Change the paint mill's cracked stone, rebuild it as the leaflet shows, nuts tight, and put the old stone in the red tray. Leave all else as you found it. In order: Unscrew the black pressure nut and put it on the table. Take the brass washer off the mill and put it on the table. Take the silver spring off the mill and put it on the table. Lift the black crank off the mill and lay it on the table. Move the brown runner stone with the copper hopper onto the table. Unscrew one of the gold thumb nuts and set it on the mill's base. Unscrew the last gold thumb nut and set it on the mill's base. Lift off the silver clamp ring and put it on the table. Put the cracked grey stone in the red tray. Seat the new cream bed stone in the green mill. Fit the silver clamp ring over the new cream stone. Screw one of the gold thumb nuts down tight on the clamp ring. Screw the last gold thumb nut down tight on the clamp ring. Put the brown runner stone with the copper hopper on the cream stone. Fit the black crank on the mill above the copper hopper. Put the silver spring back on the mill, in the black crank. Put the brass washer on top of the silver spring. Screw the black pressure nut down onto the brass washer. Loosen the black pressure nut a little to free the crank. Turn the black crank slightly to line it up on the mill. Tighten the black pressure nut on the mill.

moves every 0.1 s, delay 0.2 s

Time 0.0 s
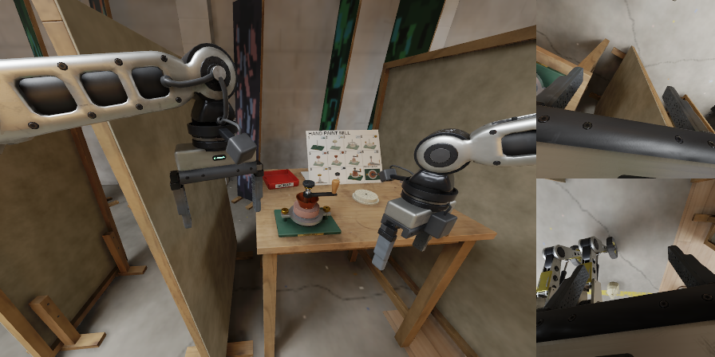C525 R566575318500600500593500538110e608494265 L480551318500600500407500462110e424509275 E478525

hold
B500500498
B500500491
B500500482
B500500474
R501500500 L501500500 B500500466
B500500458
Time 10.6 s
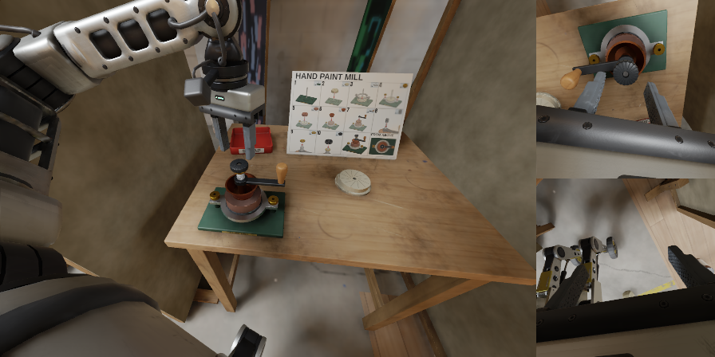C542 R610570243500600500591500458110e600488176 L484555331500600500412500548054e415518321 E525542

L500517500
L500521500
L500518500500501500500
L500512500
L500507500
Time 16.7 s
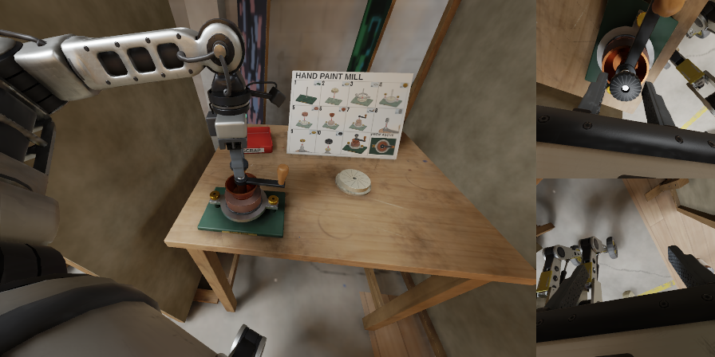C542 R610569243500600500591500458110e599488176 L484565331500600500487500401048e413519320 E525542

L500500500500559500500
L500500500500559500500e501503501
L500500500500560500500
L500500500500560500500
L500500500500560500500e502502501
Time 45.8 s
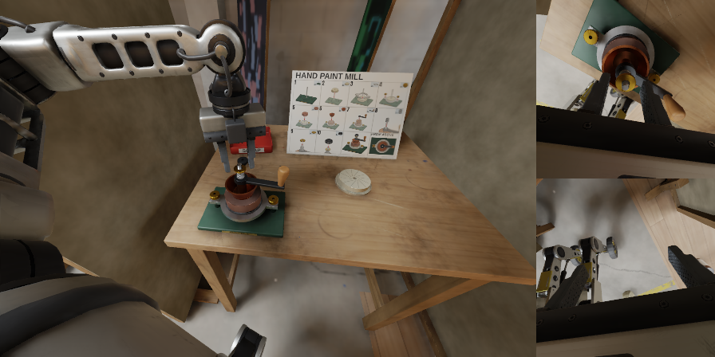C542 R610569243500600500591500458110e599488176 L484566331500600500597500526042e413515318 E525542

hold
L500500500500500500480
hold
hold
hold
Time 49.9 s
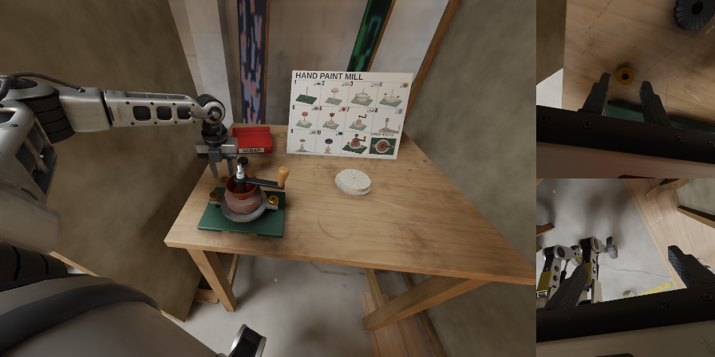C542 R610569243500600500591500458110e599488176 L464596363500600500600500498042e408527318 E525542

L517453474500511500500
L519455470500514500500
L520458467500515500500
L522462465499516500500
L523468464499516500500
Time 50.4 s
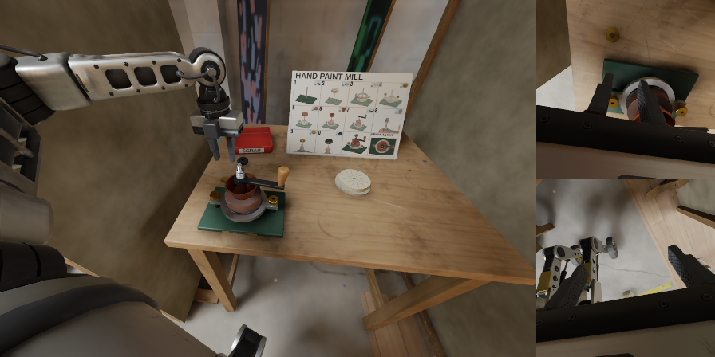C542 R610569243500600500591500458110e600488176 L472571349500600500597500477034e408519317 E525542

L521478467499515500500
L517490473499512500500
L511500482500509500500e507493502
L506507491500505500500
L503508496
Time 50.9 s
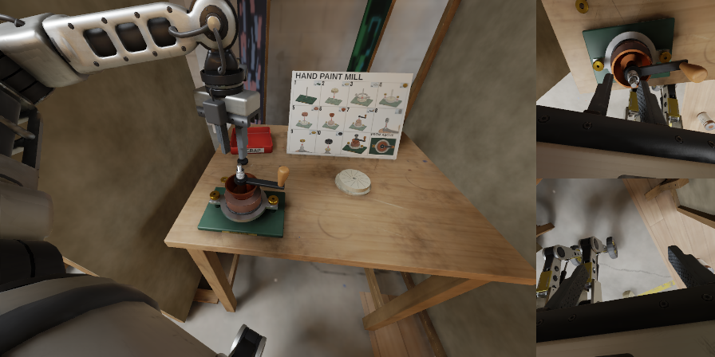C542 R610569243500600500591500458110e600488176 L483559332500600500588500452034e413513318 E525542

hold
hold
hold
L500505501
L499511501
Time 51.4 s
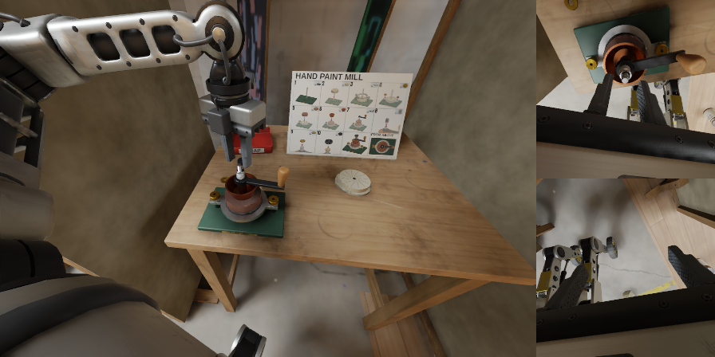C542 R610570243500600500591500458110e600488176 L484561330500600500586500450034e413514318 E525542

L499517500
L500520500
L500518500
L500512500
L500507500
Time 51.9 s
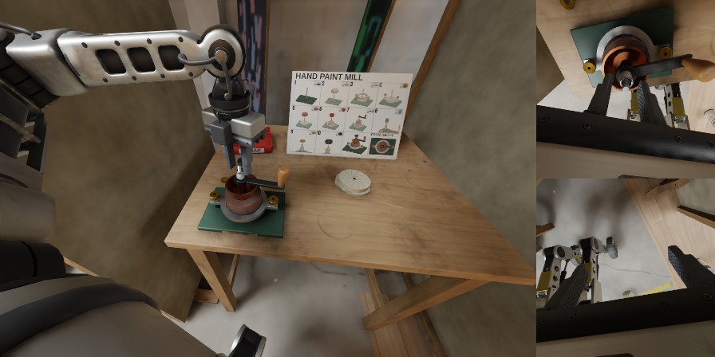C542 R610570243500600500591500458110e600488176 L484569331500600500586500450034e413517319 E525542

L500504500
L500502500
hold
L500500500500499500479
hold
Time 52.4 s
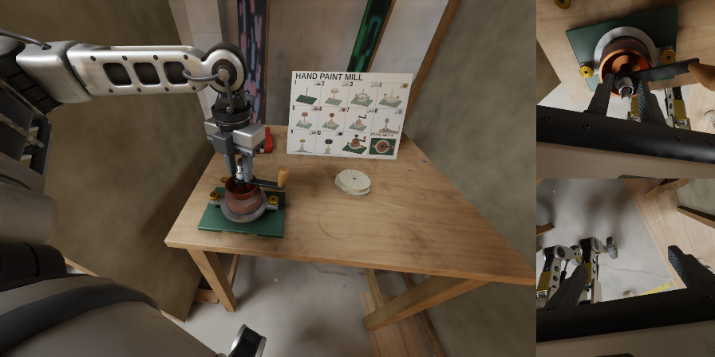C542 R610570243500600500591500458110e600488176 L484572331500600500586500450034e413518319 E525542

L500500500500500500500
hold
hold
hold
L500494500
L500488500
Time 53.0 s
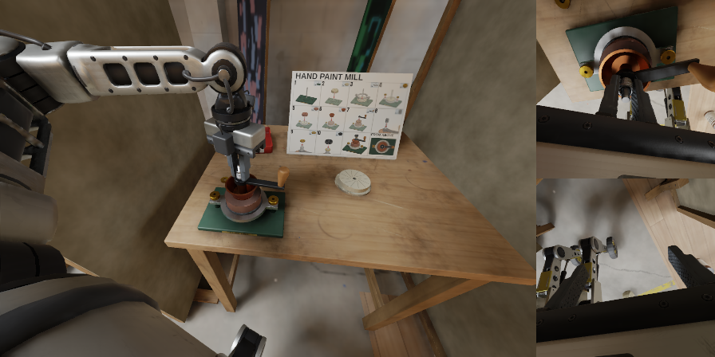C542 R610570243500600500591500458110e600488176 L484572331500600500587500450017e413518319 E525542

L500478500
L501471501
L502473503500502500500
L505483505500504500500
L509498511500506500500
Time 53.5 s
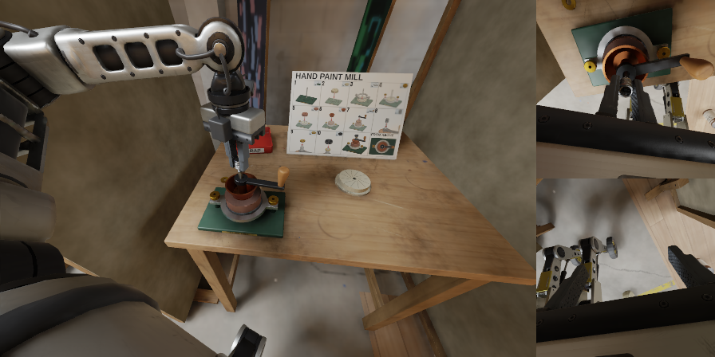C542 R610570243500600500591500458110e600488176 L484562331500600500587500450017e414514319 E525542

L514513517500510500500e515500508
L518528523500513500500e519505511
L521538526500515500500e522511513
L522544526501516500500
L522547526501516499500
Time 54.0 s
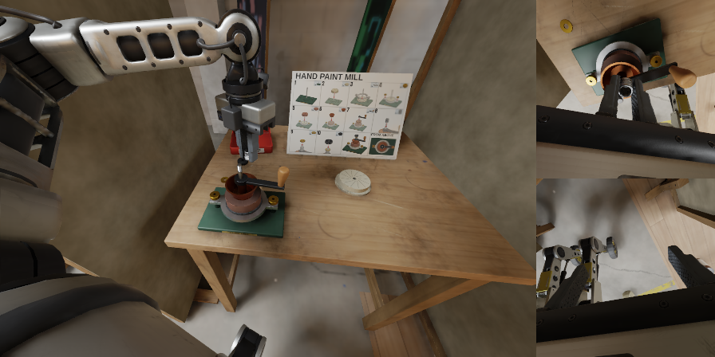C542 R610570243500600500591500458110e600488176 L491567340499600499576500435017e423516324 E525542

L521549525500515499500
L519549523500514500500
L515545519501511500500
L511538514501508499500
L506528508501505499500
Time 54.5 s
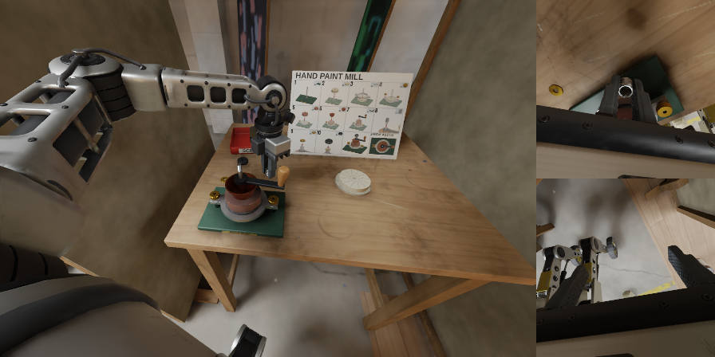C542 R610569243500600500591500458110e599488176 L502592353499600499555500417017e436527330 E525542

L503519504
L501511501
L500507500
hold
hold
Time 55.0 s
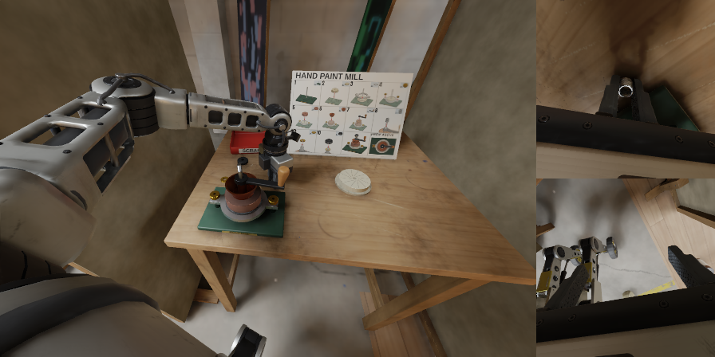C542 R610569243500600500591500458110e599488176 L505604356500600500550500413017e439532331 E525542

hold
L500500500500500500517
hold
hold
hold
L500497500
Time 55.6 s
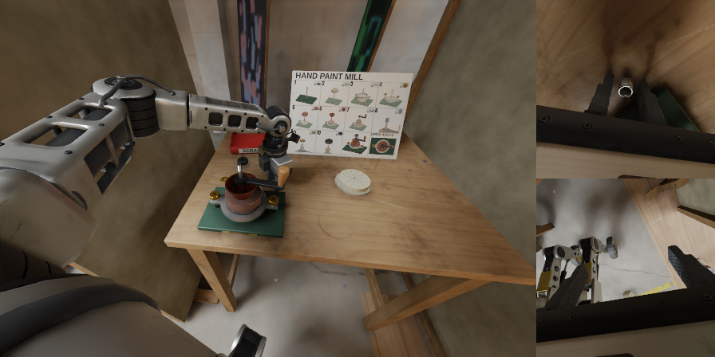C542 R610569243500600500591500458110e599488176 L505605356500600500550500414034e439532331 E525542

L500490500
L499478500e497488499
L499465499500501500500e496481498
L496454495500504500512
L492445490500507500500
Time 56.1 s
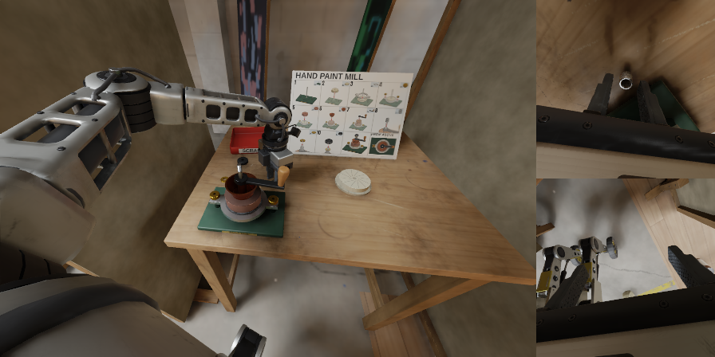C542 R610569243500600500591500458110e599488176 L504595356500600500550500413034e438527330 E525542

L486442483500512500500
L481445476499517500500
L475452470499522501500
L470461464500526501500
L470476464500526500500e467493484
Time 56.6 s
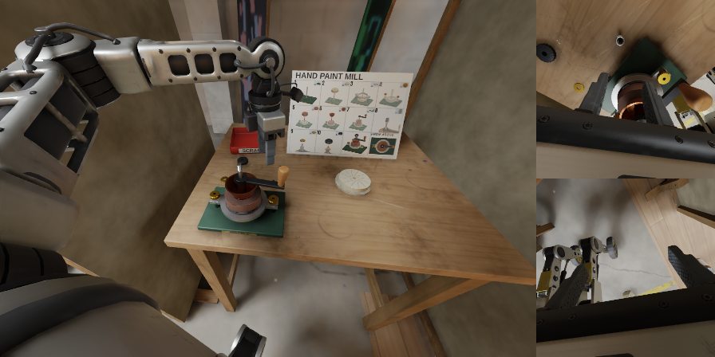C542 R610569243500600500591500458110e599488176 L496566345500600500525500403046e426516325 E525542

L474493468499523500500
L481507477499517501500
L490513488499509501500
L497511496
L499506499
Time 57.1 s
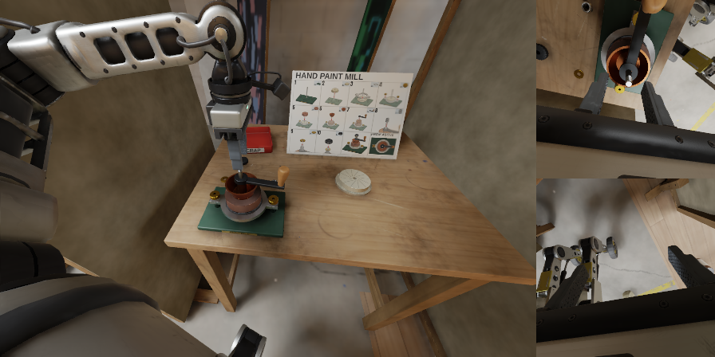C542 R610569243500600500591500458110e600488176 L484563331500600501490501401046e413516319 E525542

hold
L500500500500500500500
hold
L501503500
L500508500
L500514499
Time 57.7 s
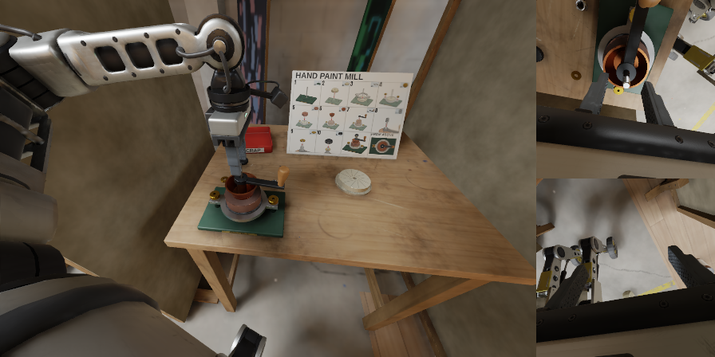C542 R610569243500600500591500458110e599488176 L484565331500600500490500401046e413517319 E525542

L500521499
L500521500
L500516500
L500510500
L500506500
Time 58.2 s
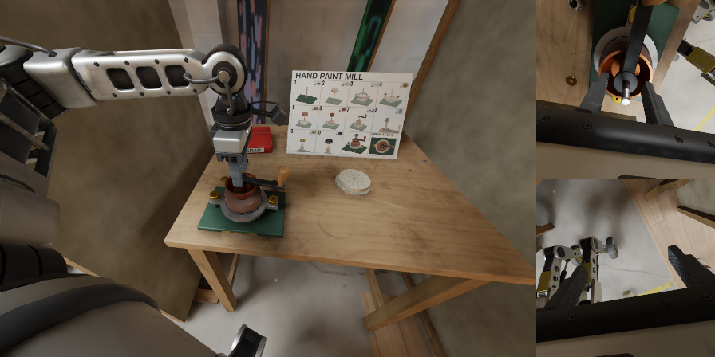C542 R610569243500600500591500458110e599488176 L484574331500600500490500401046e413521320 E525542

hold
L500501500
L500500500500500500473
hold
hold
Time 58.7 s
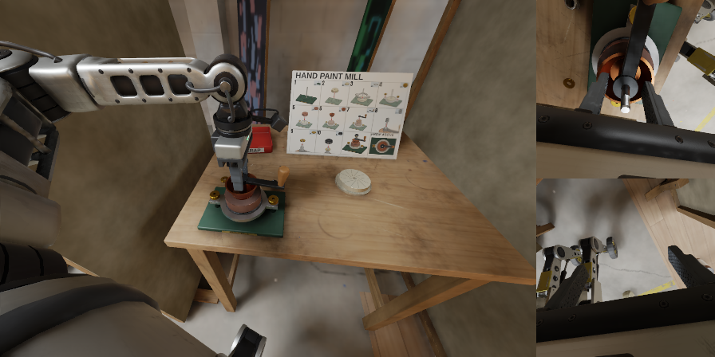C542 R610569243500600500591500458110e599488176 L484576331500600500490500401041e413522320 E525542

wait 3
L500494500
L500486500
L500472500
L500464500e500484497
L502466500
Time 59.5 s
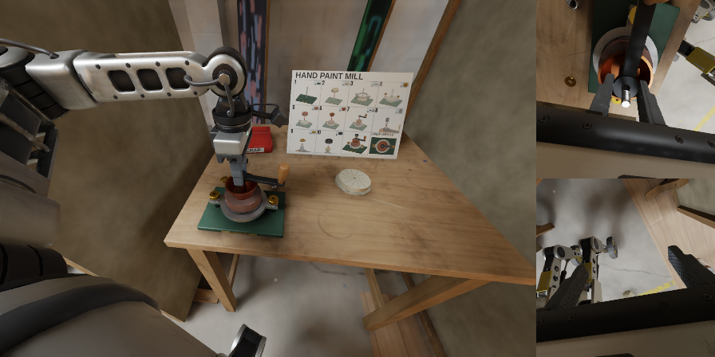C542 R610569243500600500591500458110e599488176 L484570331500600500490500401031e413520320 E525542

L505474499
L513490498
L522506497
L530523497500501499500
L535535496
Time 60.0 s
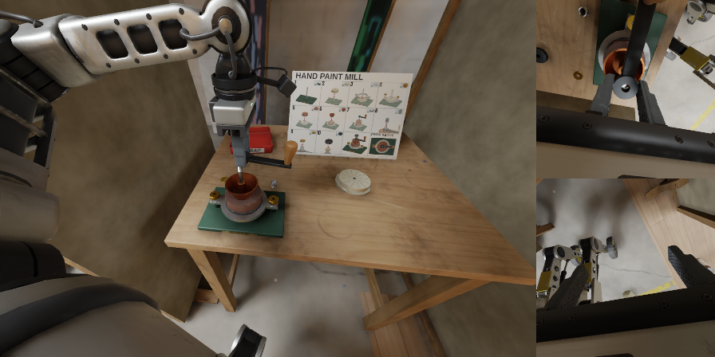C542 R610569243500600500591500458110e600488176 L489561330499600500490500401031e419514322 E525542

L537543495
L538547495e537513514
L537549495e538516512
L534549495e535521510
L529546496e531522507
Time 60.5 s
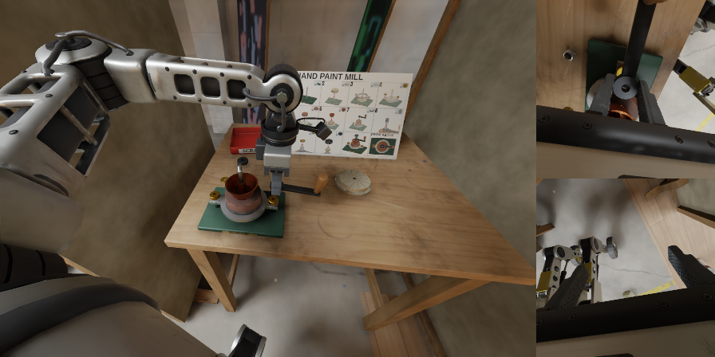C542 R610569243500600500591500458110e599488176 L509584327499600500489500401031e438521329 E525542

L523541497e525520504
L513531498e515516502
Re499501499 L505521500e507510501
L501513501
L500508500
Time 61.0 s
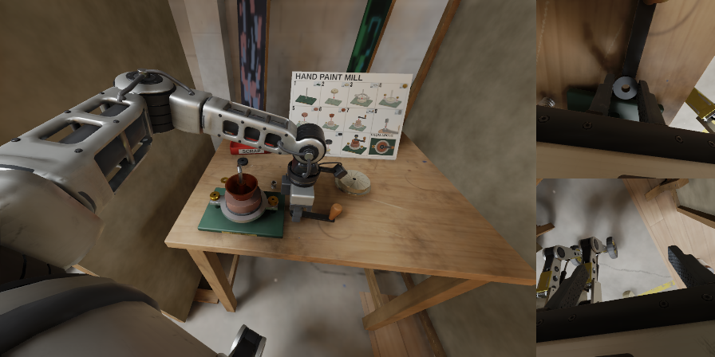C542 R610570243500600500591500458110e600488177 L519604326500600500489500401031e449531331 E525542

hold
hold
hold
L500501500500500501515
hold
hold
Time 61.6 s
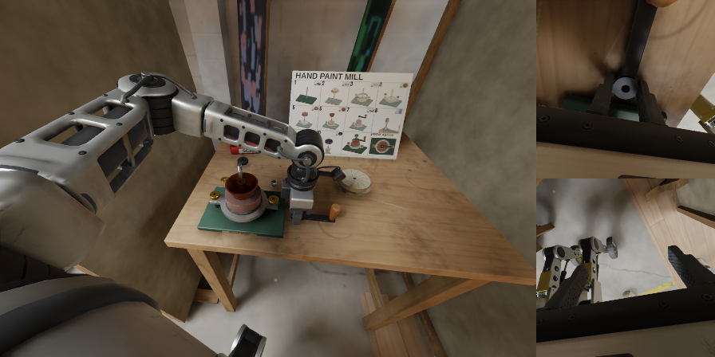C542 R610569243500600500591500458110e599488176 L519605326501600500489500401031e450531331 E525542

hold
L500498499
L500492499
L499482500500501499500
L496471501500503498500
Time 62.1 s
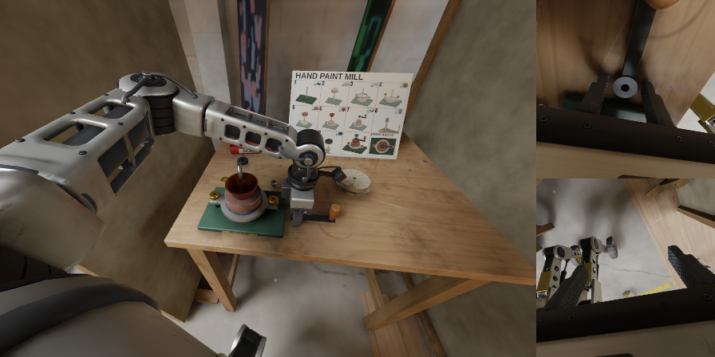C542 R610569243500600500591500458110e599488176 L519604326500600500489500401046e450530331 E525542

L490460503499508495540
L481454503498516490540
L471454504495523486540
L464458505492530482520
L458466505489534481500
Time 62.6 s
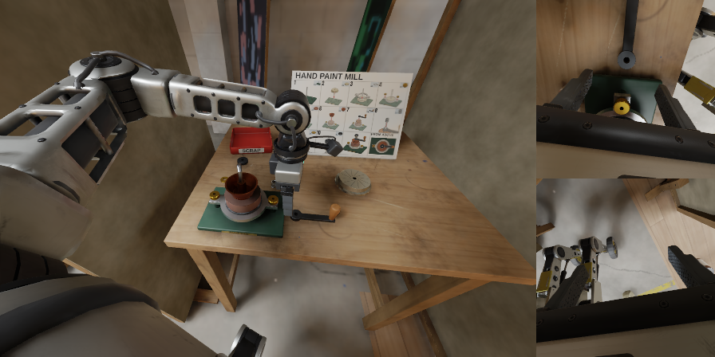C542 R610569243500600500591500458110e599488176 L511583327514599495467500406098e431524328 E525542

L453474503486536481500
L455485503485534483500
L462498503486529487500
L474508501489520492500
L487512500494510497500e499503499
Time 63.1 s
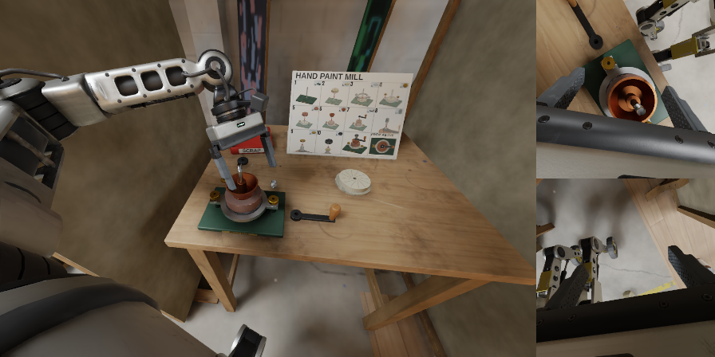C542 R610569243500600500591500458110e600488176 L488571329531585458418501442106e408531318 E525542

L495510500497504500500
hold
hold
hold
L500507500501499500500
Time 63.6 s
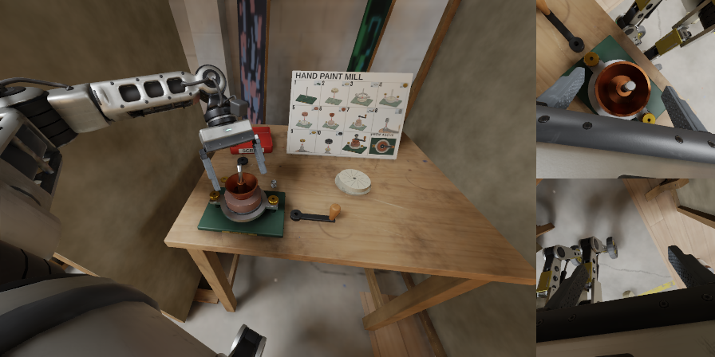C542 R610569243500600500591500458110e599488176 L485574329529582450413500451106e408532318 E525542

L500515501
L499524501
L500528501
L500525500
L500519500
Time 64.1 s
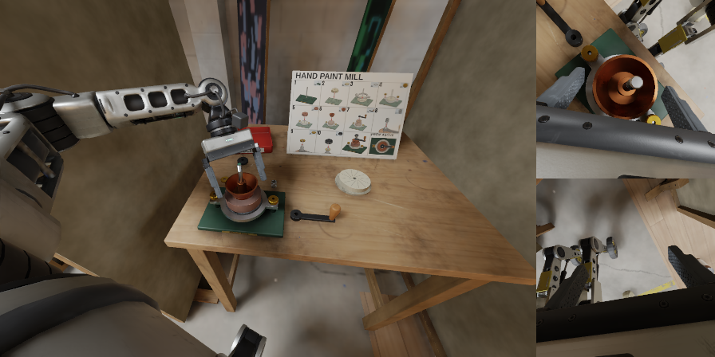C542 R610569243500600500591500458110e599488176 L485584329529582451413500450106e408535318 E525542

L500512500
L500506500
L500502500
hold
L500500500500500501473
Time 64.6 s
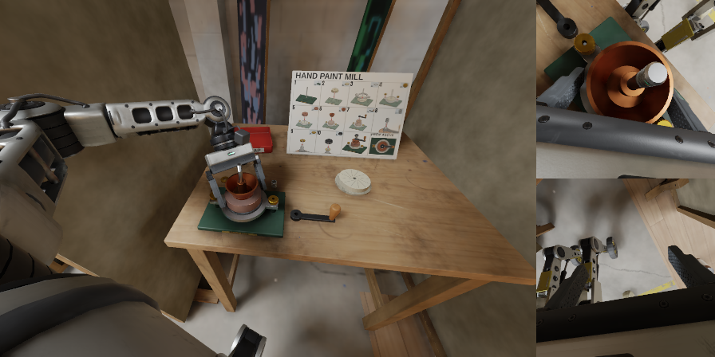C542 R610569243500600500591500458110e599488176 L485590330529582451413501450106e408537318 E525542

hold
hold
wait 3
L500494500
L500487500
L501473500
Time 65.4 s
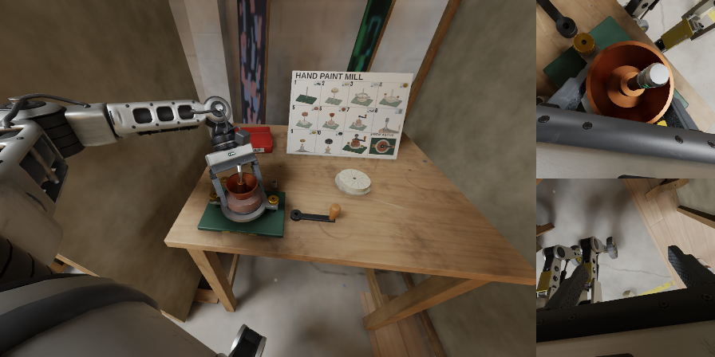C542 R610569243500600500591500458110e599488176 L484590329528582451413500450091e408537318 E525542

L500462500
L500456500
L500456500e501484500
L500456500
L500457501
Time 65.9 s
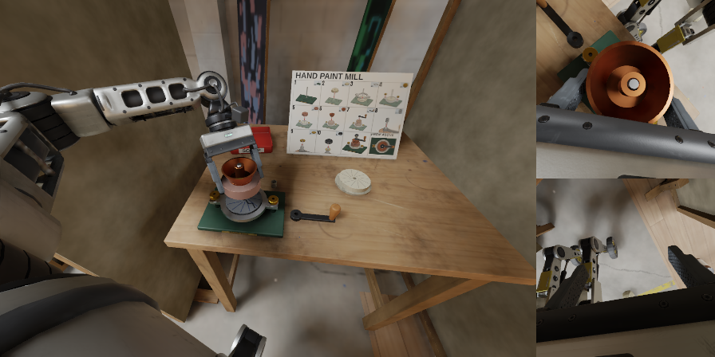C542 R610569243500600500591500458110e599488176 L485573329528582451413500450091e408531318 E525542

L501465506
L502476514
L504492527
L505507538
L506523545
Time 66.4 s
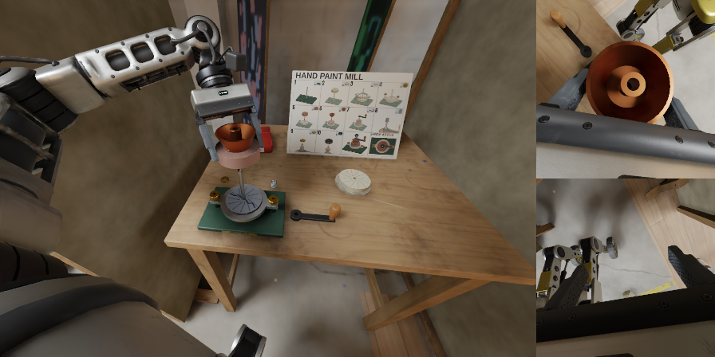C542 R610569243500600500591500458110e599488176 L485555334528582451413500450091e413526321 E525542

L506534546e528509513
L505542542e529512512
L504547537e531514511
L503552531
L503554525
